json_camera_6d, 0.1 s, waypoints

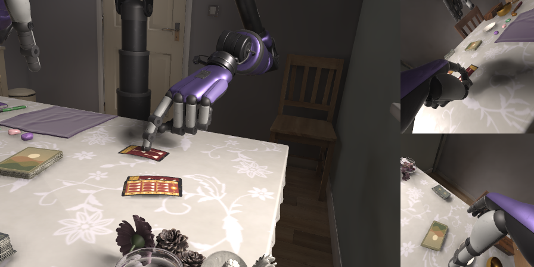R -431 -142 689, -7 95 32, -31 28 -91, 168, tips 26 -18 216, 37 182 218, 7 183 219, -22 184 213, -49 181 180. L -57 31 927, -16 97 19, 59 -6 81, 0, tips 58 -136 166, 50 -192 212, 9 -71 112, -17 -66 103, -38 -66 96. Camera 1079, 7 -95 -32
{"right": {"position": [-0.431, -0.142, 0.689], "rotation": [0.948, 0.165, -0.271, -0.309, 0.281, -0.909], "gripper": 0.168, "thumb": [0.026, -0.018, 0.216], "index": [0.037, 0.182, 0.218], "middle": [0.007, 0.183, 0.219], "ring": [-0.022, 0.184, 0.213], "little": [-0.049, 0.181, 0.180]}, "left": {"position": [-0.057, 0.031, 0.927], "rotation": [-0.793, -0.246, 0.558, 0.588, -0.064, 0.807], "gripper": 0.000, "thumb": [0.058, -0.136, 0.166], "index": [0.050, -0.192, 0.212], "middle": [0.009, -0.071, 0.112], "ring": [-0.017, -0.066, 0.103], "little": [-0.038, -0.066, 0.096]}}

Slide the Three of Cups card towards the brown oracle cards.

{"right": {"position": [-0.430, -0.142, 0.689], "rotation": [0.948, 0.164, -0.271, -0.308, 0.281, -0.909], "gripper": 0.168, "thumb": [0.026, -0.018, 0.216], "index": [0.037, 0.182, 0.218], "middle": [0.007, 0.183, 0.219], "ring": [-0.022, 0.184, 0.213], "little": [-0.049, 0.181, 0.180]}, "left": {"position": [-0.093, 0.034, 0.915], "rotation": [-0.782, -0.256, 0.569, 0.602, -0.074, 0.795], "gripper": 0.000, "thumb": [0.058, -0.136, 0.166], "index": [0.051, -0.190, 0.214], "middle": [0.009, -0.070, 0.112], "ring": [-0.017, -0.066, 0.103], "little": [-0.038, -0.066, 0.096]}}
